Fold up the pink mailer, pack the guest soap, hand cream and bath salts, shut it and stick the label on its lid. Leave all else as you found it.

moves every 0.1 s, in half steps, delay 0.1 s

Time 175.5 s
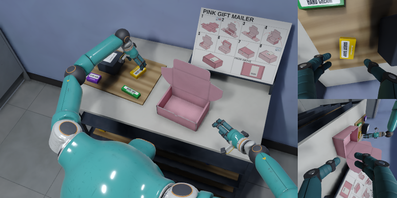C553 R554779414455546576458413527034t500474645i512525647m488525647e586722301 L460796531516597518426500567080t500550645i512452647m488453646e402743464

L501558502500502500500t500488500i500512500m500513500
L501580502t500489500i500512500m500513500
L500570500t500489500i500512500m500512500
L498544501t500489500i500512500m500511500
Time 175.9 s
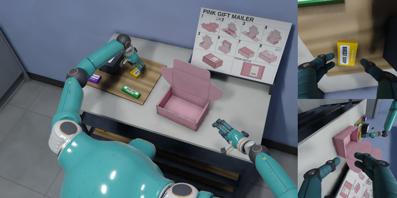C553 R554779414455546576458413527034t500474645i512525647m488525647e586722301 L460808531516597517426500567057t500538645i512464647m488465646e403750463

L500520500t500490500i500499500m500500501
Lt500498500i500500499m500501500
Lt500493498i500505498m500506498
L501504497500502500500t500488497i500512498m500513497
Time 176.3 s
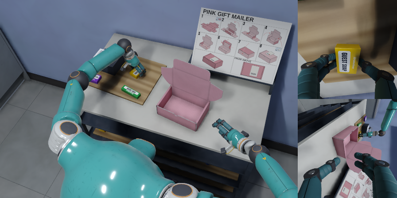C553 R554779414455546576458413527034t500474645i512525647m488525647e586722301 L460811531516597518426500567049t500533646i512467646m488467647e404751463

Le499494498
Lt500485496i500512498m500513497
L500502500t500484496m500513498
hold
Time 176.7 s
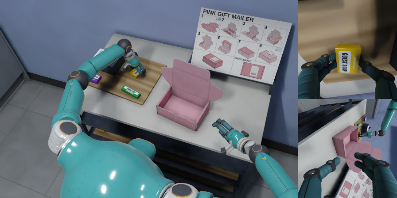C553 R554779414455546576458413527034t500474645i512525647m488525647e586722301 L460812531517597518427500568046t500533645i512469646m488469646e404750463

hold
L500470500
L500438496
L505422478500498500500
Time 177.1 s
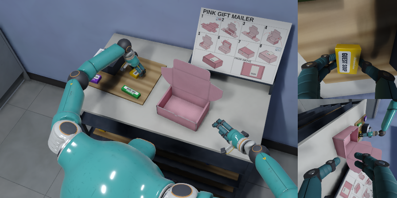C553 R554779414455546576458413527034t500474645i512525647m488525647e586722301 L460808531517597518427500568046t500533645i512469646m488469647e402747463

L509432449500496500500
L514450418500494500500
L517464396500492500500
L520472388498492501500
